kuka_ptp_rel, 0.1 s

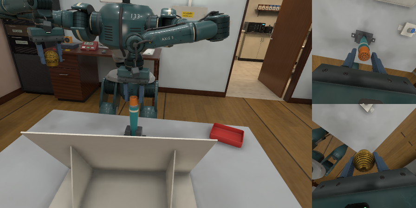R joints 110 67 -94 131 -75 95 -167, 328 -243 311, 1 1 -100, 79 -62 0, 53. L joints 98 35 -105 113 93 -78 77, 400 107 200, 0 -1 -100, 0 -100 1, 44. Torso joints 411. Base. Camera 1036 227 506, -89 -5 -45, -8 100 5

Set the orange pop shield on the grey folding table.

R: GRIP(43.9)
L: PTP_REL {A1 -0.02, A2 -0.01, A3 -0.01, A4 -0.05, A5 0.00, A6 -0.01, A7 -0.03}
L: GRIP(27.3)
